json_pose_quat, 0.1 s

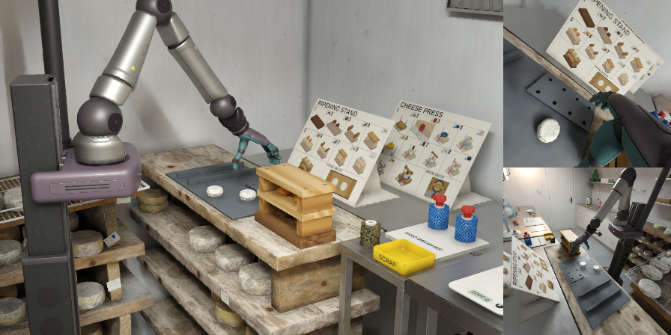R 511 270 136, 1 0 -100, 94 34 1, 96, tips 15 -22 118, 21 115 119, 4 116 119, -13 116 116, -28 113 96. Base. Camera 156 -1744 768, 16 94 -30, 99 -17 0
{"arm": {"position": [0.511, 0.270, 0.136], "rotation": [0.002, 0.573, 0.820, 0.003], "gripper": 0.096, "thumb": [0.015, -0.022, 0.118], "index": [0.021, 0.115, 0.119], "middle": [0.004, 0.116, 0.119], "ring": [-0.013, 0.116, 0.116], "little": [-0.028, 0.113, 0.096]}, "base": [0.000, 0.000, 0.000]}

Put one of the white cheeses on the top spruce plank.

{"arm": {"position": [0.500, 0.304, 0.088], "rotation": [-0.001, 0.575, 0.818, 0.001], "thumb": [0.014, -0.021, 0.117], "middle": [0.004, 0.117, 0.119], "ring": [-0.013, 0.117, 0.116], "little": [-0.028, 0.114, 0.096]}}
